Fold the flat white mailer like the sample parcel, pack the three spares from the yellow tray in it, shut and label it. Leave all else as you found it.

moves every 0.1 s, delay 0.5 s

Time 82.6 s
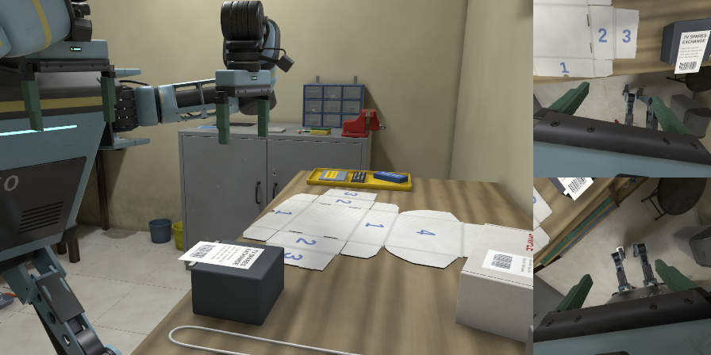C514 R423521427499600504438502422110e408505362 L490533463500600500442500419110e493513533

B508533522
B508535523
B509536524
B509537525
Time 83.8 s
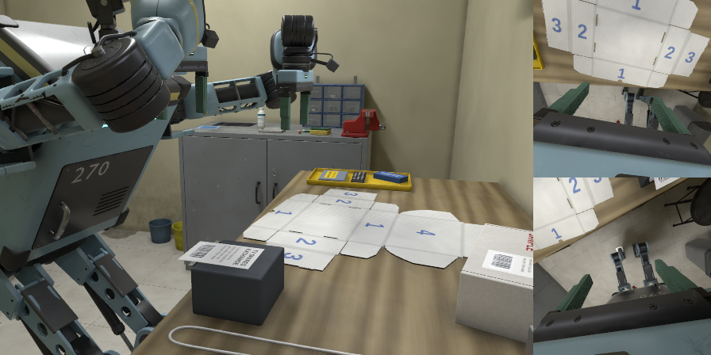C514 R460521470498600503454502411110e459505404 L519533518500600500458500409110e509513589

B508530521
B507528518
B506525516
B505521514
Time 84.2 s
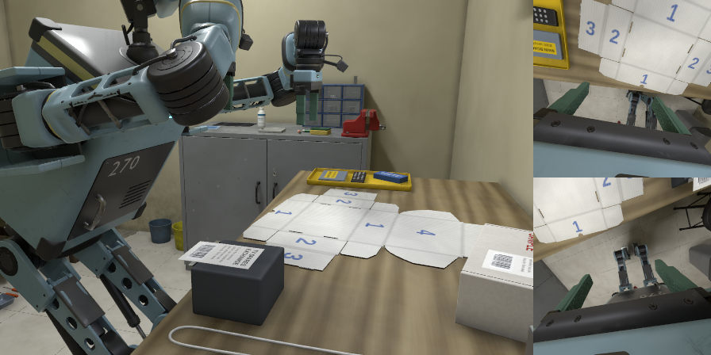C514 R472521489498600503460502408110e475505423 L527533541500600500465500406110e512513611

B505518512
B504514510
B503511507
B502507505
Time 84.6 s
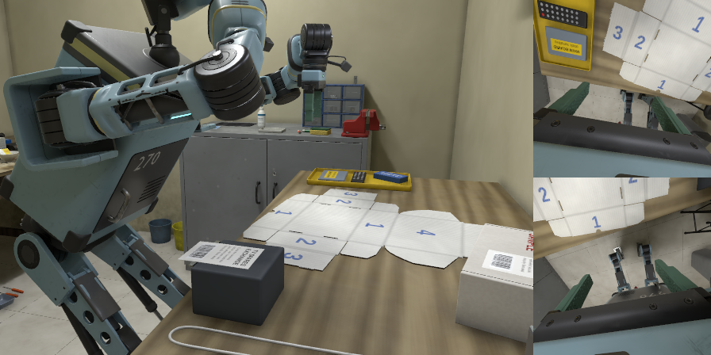C514 R481521504497600503466502406110e487505438 L533533559500600500471500404110e513513627

hold
L500500499
hold
hold
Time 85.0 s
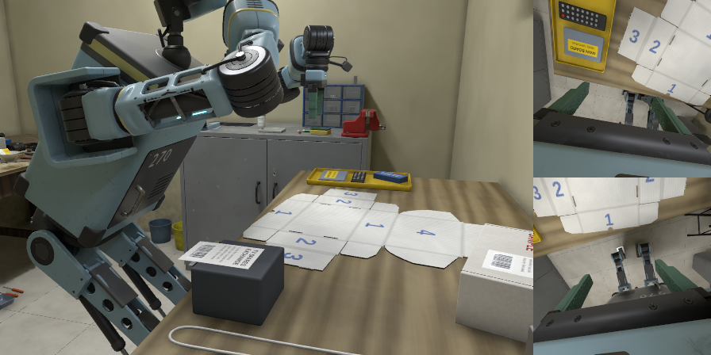C514 R486521513497600503469502405110e494505446 L535533570500600500474500403110e514513637

hold
R516515486500501500500e492497475 L510512487500501500500e505494493
R531531471e483493453 L521523473499503500500e508489487
R538537462500502499500e478490449 L526527467499503500500e510488481
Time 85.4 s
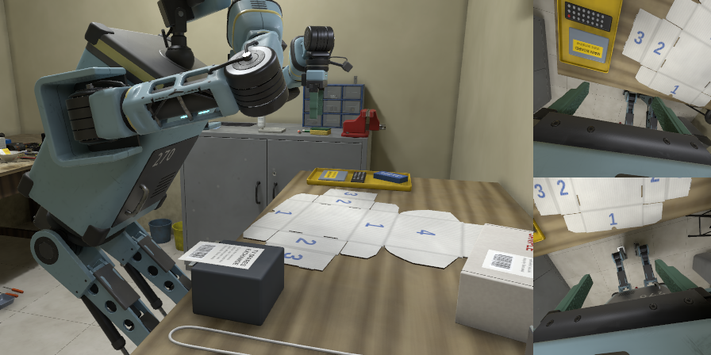C514 R486521514497600503470502405110e494505447 L536533572500600500475500403110e514513637

R538536464500502499500e478491458 L526527468499503500500e514496477
R537535466500502499500e484504468 L525527470499503500500e515505474
R537535466500502499500e490517476 L525527469499503500500
R537537465499502499500 L526528468500503500500
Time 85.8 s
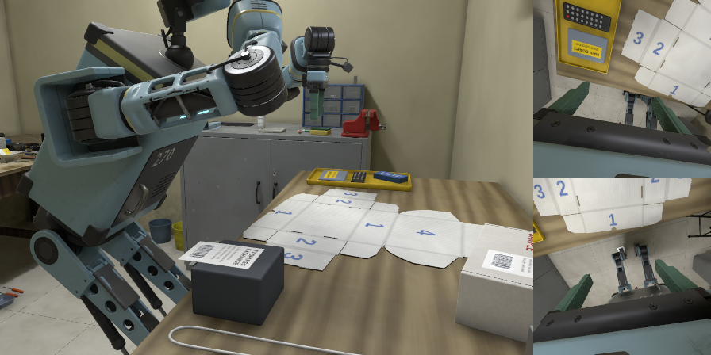C514 R491525511497600503469502405110e491503437 L538537568500600500474500404110e515511635

R537536465499503499500 L525528469500503499500
R536536466 L524527470499503499500
R536536466500502499500 L524527469498503500500
R537536466500502499500 L525528469499503500500
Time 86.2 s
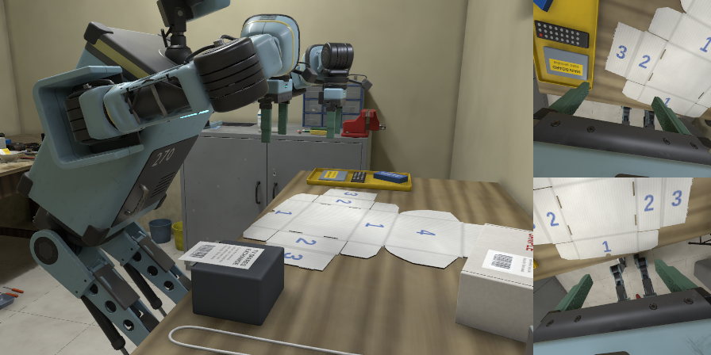C514 R507541496498600503466503406110e484505422 L549549555499600499469498405110e522511623

R537536466500502499500 L525529469499503499500
R537536467500502499500 L525529470499503499500
R535535468499502499500 L523528472499503500500
R527527475499502499500 L518521477500503500500
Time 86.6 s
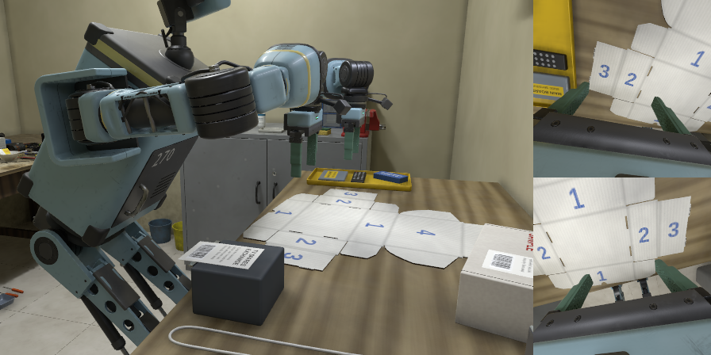C514 R523556481499600503463503407110e481515416 L560560541499600498465498406110e527517609

R518517484 L512514485
R509507493 L506506493
R503502499 L501502498499500499500
L500500500
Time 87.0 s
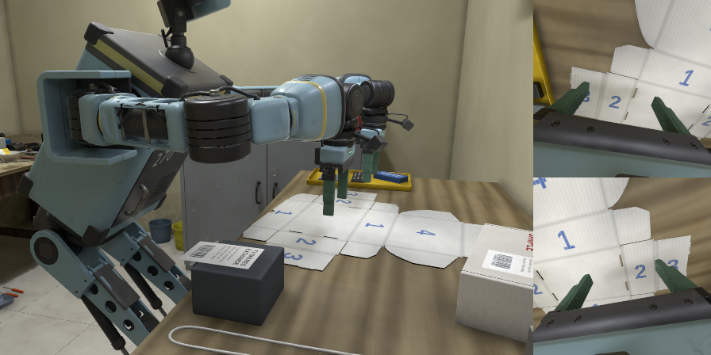C514 R539572465500600503460503408110e481524415 L570573528498600497460497408110e530523593

hold
hold
R502512501501501500500 L500516498
R504523502 L500531497500500501500
